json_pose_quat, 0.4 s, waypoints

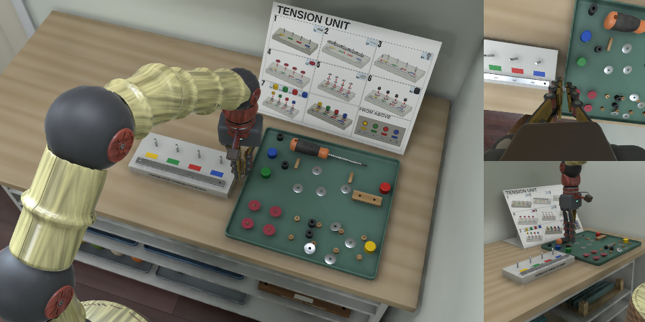R 584 39 96, 0 0 -100, 47 -88 0, 7. Camera 35 -401 1153, 44 35 -83, 60 -80 -3
{"arm": {"position": [0.584, 0.039, 0.096], "rotation": [0.001, 0.970, 0.245, 0.000], "gripper": 0.007}}

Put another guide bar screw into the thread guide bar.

{"arm": {"position": [0.557, 0.088, 0.082], "rotation": [-0.002, 0.925, 0.379, -0.002], "gripper": 0.005}}
